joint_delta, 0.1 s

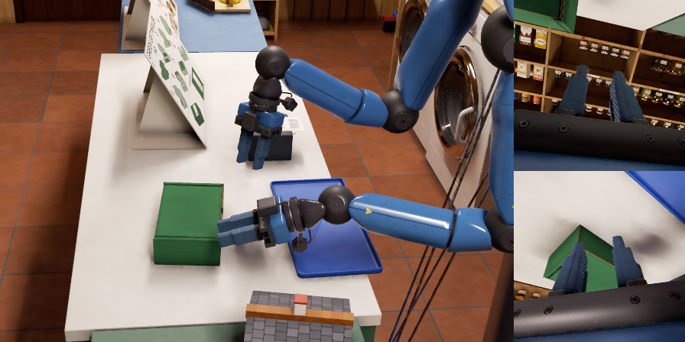R joints -12 13 107 11 -107 -40, 519 -79 126, 17 22 -96, -84 54 -2, 34. L joints -9 -15 110 -35 -27 39, 548 198 122, 95 11 -29, -12 99 -3, 30. Torso joints 714. Base. Camera 432 1450 1017, 4 -86 -51, -100 -7 3

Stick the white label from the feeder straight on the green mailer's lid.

R586449555582512588500 L499500500498499502500 B500500500
